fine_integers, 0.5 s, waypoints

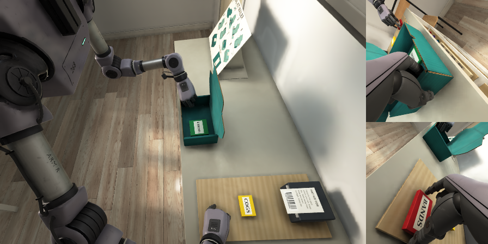R 456 -439 822, 31 1 -95, 13 99 5, 65, tips 15 -8 124, 25 101 126, 5 44 74, -11 40 66, -27 38 59. L 408 108 830, 35 10 -93, -4 99 9, 4, tips 14 -38 123, 21 -57 124, 5 -57 124, -12 -44 55, -28 -40 50. Base. Camera 389 -488 1559, -3 55 -83, 100 -6 -8
45591,-43939,82241,1887,28219,378,6548,1536,-808,12421,2548,10117,12580,500,4362,7379,-1125,3952,6606,-2707,3773,5925,40759,10768,83010,-294,27824,1395,372,1361,-3799,12349,2134,-5682,12366,500,-5661,12409,-1186,-4362,5491,-2777,-4021,5039,0,0,0

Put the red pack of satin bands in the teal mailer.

45509,-43941,82204,1886,28227,379,4093,1491,218,12516,2497,9179,12580,500,4311,7362,-1125,4052,6606,-2713,3772,5933,40515,11002,82016,-295,27949,1430,46,1813,-6266,11268,2031,-4847,12061,500,-4547,11961,-1172,-4344,5543,-2776,-4025,5032,2,-5,0
